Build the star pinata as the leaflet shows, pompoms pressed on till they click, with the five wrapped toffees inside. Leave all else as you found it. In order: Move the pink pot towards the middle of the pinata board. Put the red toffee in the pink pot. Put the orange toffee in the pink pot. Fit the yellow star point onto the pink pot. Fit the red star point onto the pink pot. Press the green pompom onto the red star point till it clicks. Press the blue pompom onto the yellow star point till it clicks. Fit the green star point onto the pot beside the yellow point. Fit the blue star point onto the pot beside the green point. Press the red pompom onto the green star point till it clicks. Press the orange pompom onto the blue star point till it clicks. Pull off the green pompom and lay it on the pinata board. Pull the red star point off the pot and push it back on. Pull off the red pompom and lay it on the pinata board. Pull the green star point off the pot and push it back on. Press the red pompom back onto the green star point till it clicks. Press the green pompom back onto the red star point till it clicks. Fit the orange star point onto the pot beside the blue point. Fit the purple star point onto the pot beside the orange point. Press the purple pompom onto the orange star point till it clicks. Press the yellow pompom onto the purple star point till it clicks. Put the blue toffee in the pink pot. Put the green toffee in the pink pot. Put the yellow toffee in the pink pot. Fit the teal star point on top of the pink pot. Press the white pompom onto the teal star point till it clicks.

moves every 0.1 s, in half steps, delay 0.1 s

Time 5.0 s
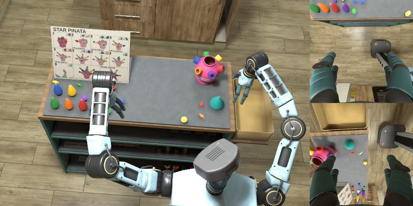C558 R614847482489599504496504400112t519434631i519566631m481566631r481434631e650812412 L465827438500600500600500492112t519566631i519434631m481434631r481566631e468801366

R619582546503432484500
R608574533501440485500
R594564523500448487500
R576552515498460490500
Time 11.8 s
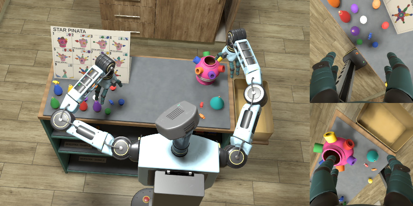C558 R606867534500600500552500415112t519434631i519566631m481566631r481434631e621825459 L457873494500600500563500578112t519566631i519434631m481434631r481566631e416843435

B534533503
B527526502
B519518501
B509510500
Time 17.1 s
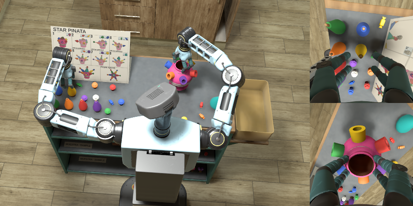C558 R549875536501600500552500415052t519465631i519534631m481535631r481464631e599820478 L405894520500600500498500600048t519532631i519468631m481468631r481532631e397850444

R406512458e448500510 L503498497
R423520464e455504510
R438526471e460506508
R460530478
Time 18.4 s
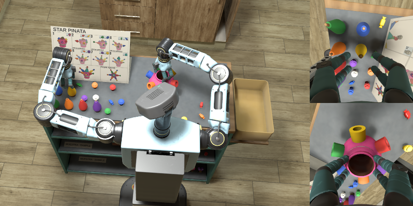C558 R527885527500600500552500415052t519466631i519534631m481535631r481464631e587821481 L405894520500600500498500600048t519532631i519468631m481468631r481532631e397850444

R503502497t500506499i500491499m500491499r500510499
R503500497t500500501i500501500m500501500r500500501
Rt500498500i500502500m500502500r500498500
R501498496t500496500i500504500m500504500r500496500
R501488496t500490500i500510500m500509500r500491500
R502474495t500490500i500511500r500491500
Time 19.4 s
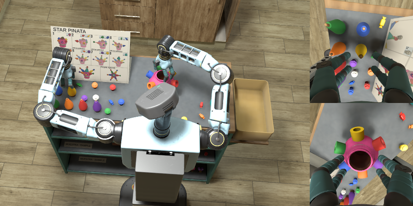C558 R528878527500600500553500415075t519454631i519545631m481545631r481455631e588819479 L405894520500600500498500600048t519532631i519468631m481468631r481532631e397850444

R591482456500484500500
R614498446500478500500
R627510439500474500500e622500449
R632520437498472501500e621510441
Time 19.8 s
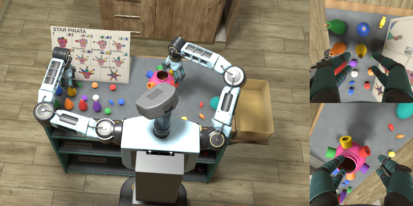C558 R542875520500600501560501420075t519455631i519545631m481545631r481455631e601816475 L405894520500600500498500600048t519532631i519468631m481468631r481532631e397850444

R631530438497472499500
R627542439497472499500
R619560442499472498500
R611576447499472498500
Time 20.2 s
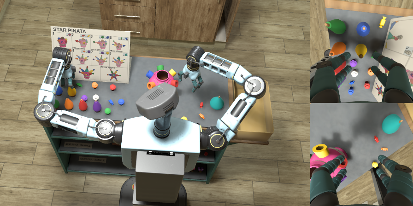C558 R563880510499600501572501430075t519455631i519545631m481545631r481455631e621819464 L405894520500600500498500600048t519532631i519468631m481468631r481532631e397850444

R594598453499472498500
R574612463497472499500e555556463
R548614474497478499500
R529602485499484498500
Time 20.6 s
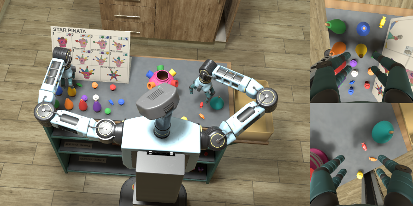C558 R578896503500600500582501443075t519455631i519545631m481545631r481455631e635829455 L405894520500600500498500600048t519532631i519468631m481468631r481532631e397850444

R514578491
R506554494
R502530495
hold
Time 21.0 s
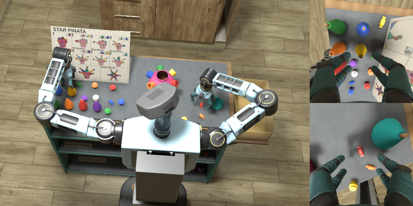C558 R580909502500600500585500447075t519455631i519545631m481545631r481455631e637834455 L405894520500600500498500600048t519532631i519468631m481468631r481532631e397850444

R499504498501500502500
hold
hold
R502498499
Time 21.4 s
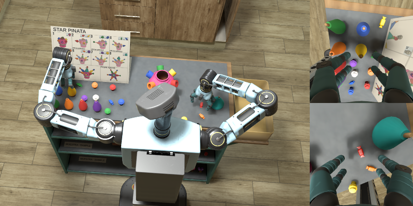C558 R580910502500600500585500447075t519455631i519545631m481545631r481455631e637835455 L405894520500600500498500600048t519532631i519468631m481468631r481532631e397850444

Rt500512500i500488500m500488500r500511500
R501496497
R501496497t500512500i500488500m500488500r500511500
Rt500512500i500488500m500488500r500512500
R501504497t500507500i500489500m500489500r500512500
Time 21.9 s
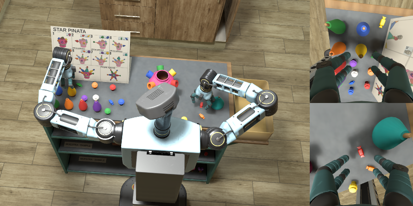C558 R580910502500600500585500447053t519466631i519535631m481535631r481464631e637835455 L405894520500600500498500600048t519532631i519468631m481468631r481532631e397850444

R502514499500498500500t500504499i500494499m500494499r500506499
R500528500500496500500t500503500i500496500m500496500r500505500e498518511
R500540500500492500500t500505500i500494499m500494499r500506499e498524513
R499546498500492500500t500509498i500488497m500487497r500513497
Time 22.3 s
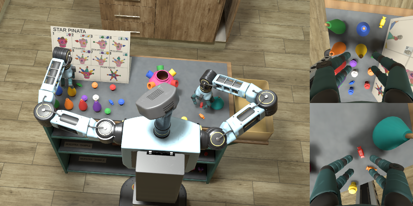C558 R580912502500600500585500448037t519473631i519526631m481526631r481473631e637836455 L405894520500600500498500600048t519532631i519468631m481468631r481532631e397850444

R501544497t500502499i500497499m500496499r500504499
R501536497t500498501i500502501m500503501r500498501
R503524497
R501514497t500498501
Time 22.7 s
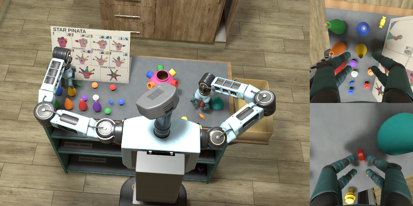C558 R580919502500600500587500451026t519478630i519520630m481520630r481480630e637839457 L405894520500600500498500600048t519532631i519468631m481468631r481532631e397850444

R501506497r500498500
Ri500501500
hold
hold
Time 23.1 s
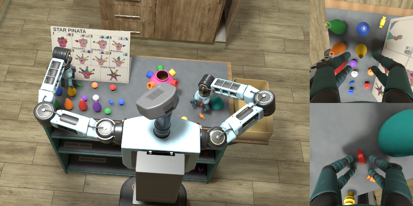C558 R580921502500600500587500451032t519476631i519524631m481524631r481476631e637840458 L405894520500600500498500600048t519532631i519468631m481468631r481532631e397850444

R502500499t500512500i500488500m500488500r500512500
Rt500503499i500495499m500495499r500505499
R502502499t500504500i500496500m500496500r500504500
Rt500505500i500495500m500494500r500505500
R501500497t500504500i500496500m500495500r500504500
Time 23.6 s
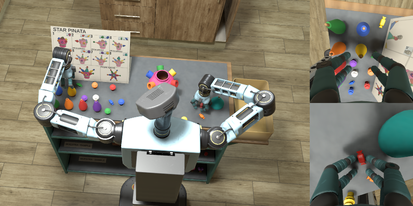C558 R580921502500600500587500451020t519481631i519518631m481518631r481482631e637840458 L405894520500600500498500600048t519532631i519468631m481468631r481532631e397850444

Rt500505500i500495500m500495500r500505500
Rt500502499i500497499m500498499r500502499
R501498497t500505498i500493497m500494497r500506497
R501488497t500506497i500490496m500492496r500508497
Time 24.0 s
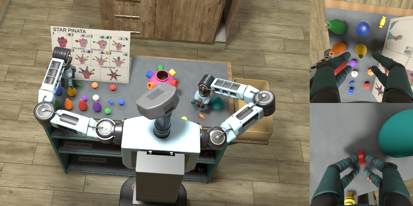C558 R580921502500600500587500451014t519485631i519515631m481513631r481487631e637840458 L405894520500600500498500600048t519532631i519468631m481468631r481532631e397850444

R501472497
R497444499498502501500t500506498m500495498
R492418503494502502500
R477394508489504506500
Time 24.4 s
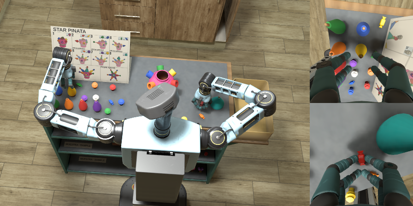C558 R580916502500600499587500450012t519486630i519515631m481507628r481493628e637839457 L405894520500600500498500600048t519532631i519468631m481468631r481532631e397850444

R463382516484506508500
R441380524481508511500e456454537
R422388532479510512500e438452552
R406402539478510515500e423458564
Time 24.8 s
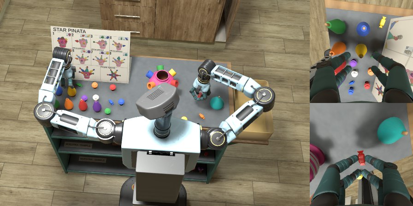C558 R573897505495599491585500447012t519486630i519515631m481507628r481493628e634833459 L405894520500600500498500600048t519532631i519468631m481468631r481532631e397850444

R394416543478510515500e413468570
R385430546478510516500e404478571
R379440548480510516500
R377450549480510516500
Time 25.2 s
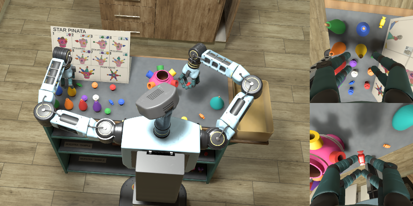C558 R556883512487597479582499443012t519486630i519515631m481507628r481493628e621827470 L405894520500600500498500600048t519532631i519468631m481468631r481532631e397850444

R375456550482510515500
R381468547484510514500
R390480542486508514500
R414500533491506510500
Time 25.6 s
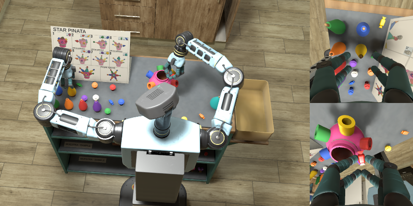C558 R535876521478593470579499438012t519486630i519515631m481507628r481493628e602827480 L405894520500600500498500600048t519532631i519468631m481468631r481532631e397850444

R438518523
R466530512499502504500
R487532505
hold
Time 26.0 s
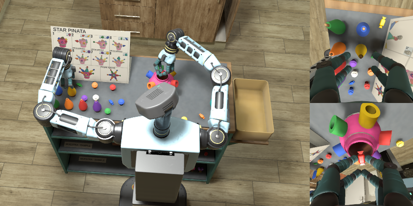C558 R525878525474591467578499437012t519486630i519515631m481507628r481493628e590831485 L405894520500600500498500600048t519532631i519468631m481468631r481532631e397850444

R501512497
hold
hold
hold
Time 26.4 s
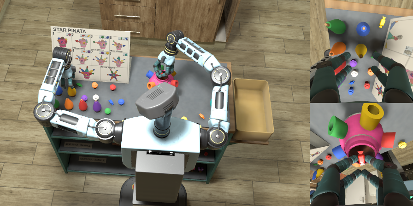C558 R524880525474591467578500437012t519486630i519515631m481507628r481493628e590832485 L405894520500600500498500600048t519532631i519468631m481468631r481532631e397850444

hold
R504498499t500503499i500495498m500499499r500501499
R504496499t500499500i500499500m500499500r500499500
Rt500498500i500502500m500502500r500498500
R504496499t500496500i500504500m500505500r500496500
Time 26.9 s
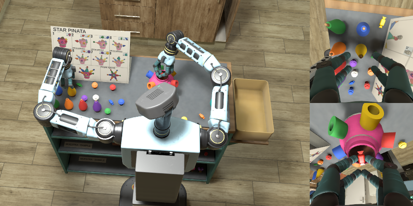C558 R524880525474591467578500437013t519486631i519515631m481507628r481492628e590832485 L405894520500600500498500600048t519532631i519468631m481468631r481532631e397850444

R504490501t500491500i500510500m500512501r500488501
R510480503m500513502r500487502
R522470501500498500500i500506500m500512502r500489502
R538466495500492500500i500502500m500508502r500493501
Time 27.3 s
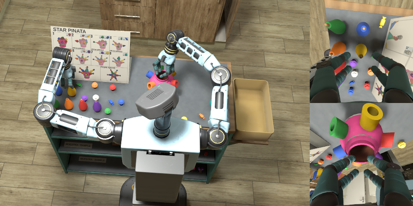C558 R525879525474591467578500437028t519478631i519522631m481516629r481484629e589832485 L405894520500600500498500600048t519532631i519468631m481468631r481532631e397850444

R556472480502482499500r500496501
R571484466503470497500m500503501r500497501e549482482
R580494456505462496500
R582502451505456496500
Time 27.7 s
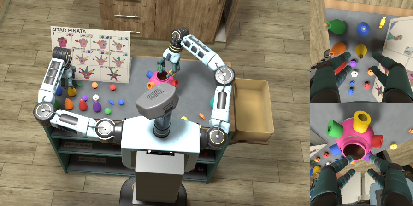C558 R532875523477591466582500443032t519476631i519524631m481523631r481477631e595830483 L405894520500600500498500600048t519532631i519468631m481468631r481532631e397850444

R581508447505454496500
R580510445506452498500
R580514445506452498500
R581516443506452498500
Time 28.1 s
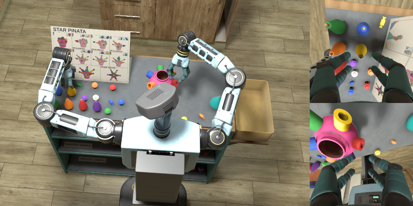C558 R544875517486593465593500462032t519476631i519524631m481524631r481476631e606828479 L405894520500600500498500600048t519532631i519468631m481468631r481532631e397850444

R579520443504452499500
R578522444504452499500e560506465
R576528445506452498500e558506462
R576534445506452500500
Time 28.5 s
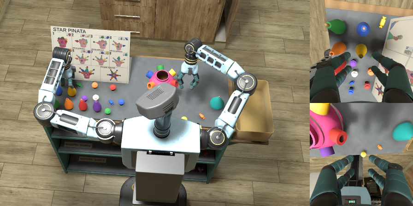C558 R559879507497594466600500492032t519476631i519524631m481524631r481476631e617829473 L405894520500600500498500600048t519532631i519468631m481468631r481532631e397850444

R571540444506452500500
R568548446504452501500
R563556450504452501500
R557564452504452501500
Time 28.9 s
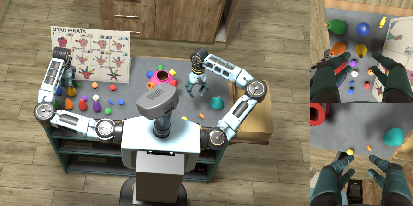C558 R570885498506595470598500519032t519476631i519524631m481524631r481476631e627832466 L405894520500600500498500600048t519532631i519468631m481468631r481532631e397850444

R549570454505452502500
R543578459505456502500
R534580464503466503500
R526578471503476501500
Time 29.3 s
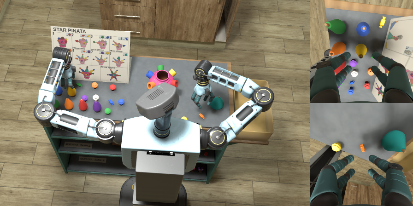C558 R579896491512596475589500545032t519476631i519524631m481524631r481476631e635837460 L405894520500600500498500600048t519532631i519468631m481468631r481532631e397850444

R518562479e511520490
R512544485e506510494
R505524492
hold
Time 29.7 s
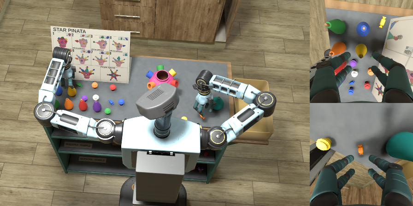C558 R583908487514596478584500554032t519476631i519524631m481524631r481476631e638842457 L405894520500600500498500600048t519532631i519468631m481468631r481532631e397850444

hold
hold
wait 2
R501508497500496500500
R501516496500490500500
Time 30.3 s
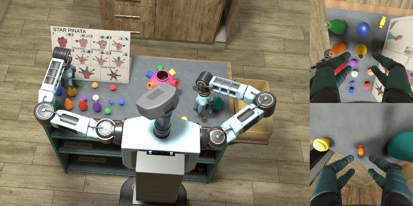C558 R583909487514596478584500554032t519476631i519524631m481524631r481476631e638842457 L405894520500600500498500600048t519532631i519468631m481468631r481532631e397850444

R502532493501482502500
R505540490501480502500
R507544489501484502500
R507542489
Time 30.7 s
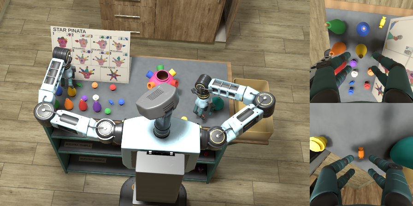C558 R583914486516597479579500561032t519476631i519524631m481524631r481476631e638843458 L405894520500600500498500600048t519532631i519468631m481468631r481532631e397850444

R505532492502496499500
R506522494
hold
R503504497500500500500
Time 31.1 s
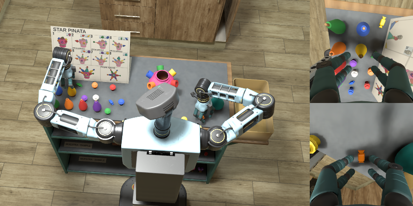C558 R584919485517597480577500564032t519476631i519524631m481524631r481476631e638846458 L405894520500600500498500600048t519532631i519468631m481468631r481532631e397850444

hold
hold
R501502497t500505500i500494500m500495500r500506500
Rt500511500i500488500m500489500r500512500
Rt500511500m500489500
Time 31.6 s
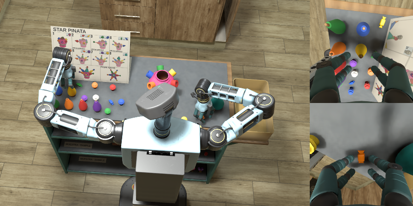C558 R584920485517597480577500564028t519478631i519522631m481522631r481478631e638846458 L405894520500600500498500600048t519532631i519468631m481468631r481532631e397850444

Rt500503499i500495498m500495498r500506498
Rt499503500i500496500m500497500r500503500
Rt499502499i500496498m500497499r500504498
Rt500506498i500491497m500493498r500508497
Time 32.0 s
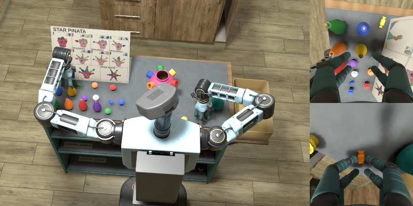C558 R584920485517597480577500564014t519485631i519515631m481514630r481487631e638846458 L405894520500600500498500600048t519532631i519468631m481468631r481532631e397850444

R501498497t500507497i500490496m500492497r500509496
R501488497t500506498r500507498
R501474497r500503499
R498448501500504500500
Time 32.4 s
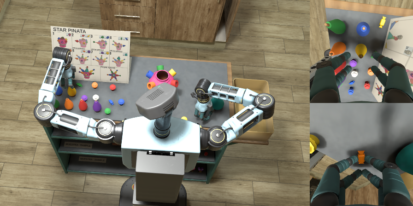C558 R584919485517597480577500564012t518486630i519514631m481508628r481494628e638846457 L405894520500600500498500600048t519532631i519468631m481468631r481532631e397850444

R495424504500508500500
R481400513497520497500e485460512
R468388522494530496500e470450528
R447386536492538495500e453446547
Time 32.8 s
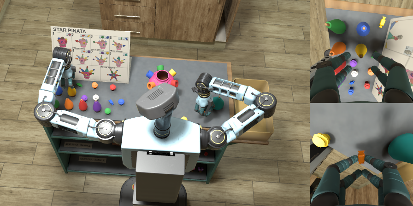C558 R582907486516596479581500558012t518486630i519514631m481508628r481494628e638843457 L405894520500600500498500600048t519532631i519468631m481468631r481532631e397850444

R430392547492540496500e436448559
R416406556490542497500e422452567
R405420562490542497500
R399434567490544497500
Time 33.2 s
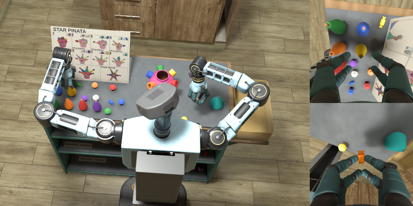C558 R571889494512595471592500539012t518486630i519514631m481508628r481494628e629834465 L405894520500600500498500600048t519532631i519468631m481468631r481532631e397850444

R394444571493544498500
R392454571493544498500
R390460572494544500500
R391464574492544501500
